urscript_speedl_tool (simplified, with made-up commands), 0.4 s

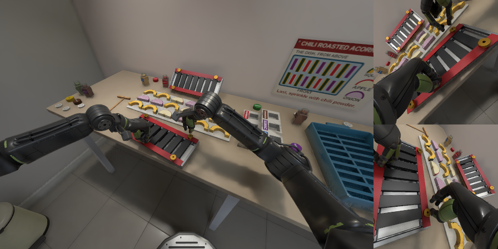R 9 439 428, 0 100 -1, -41 1 91, 12, tips 14 31 123, 26 58 127, 5 59 126, -10 42 58, -22 41 52. L -186 469 385, 0 100 0, -65 0 -76, 0, tips 15 -43 124, 23 -49 125, 6 -49 124, -10 -43 56, -21 -41 51. Base. Head 0 44. Camera 512, 0 69 72, 100 0 0

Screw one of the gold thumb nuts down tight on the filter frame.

right: speedl(in_tool([0.001, -0.018, -0.002, 0.02, -0.02, -1.19]), a=5)
right: rq_move(156)
right: set_thumb([0.003, -0.006, 0.002])
right: set_index([-0.003, 0.012, -0.003])
right: set_middle([0.002, 0.014, -0.001])
right: set_ring([0.000, -0.001, 0.007])
right: set_little([0.001, -0.002, 0.005])
left: speedl(in_tool([0.000, 0.000, 0.000, 0.00, 0.00, 0.00]), a=5)
left: rq_move(255)
left: set_thumb([0.000, 0.000, 0.000])
left: set_index([0.000, 0.000, 0.000])
left: set_middle([0.000, 0.000, 0.000])
left: set_ring([0.000, 0.000, 0.000])
left: set_little([0.000, 0.000, 0.000])
set_base([0.000, 0.000, 0.000])
set_head([0.00, 0.00])
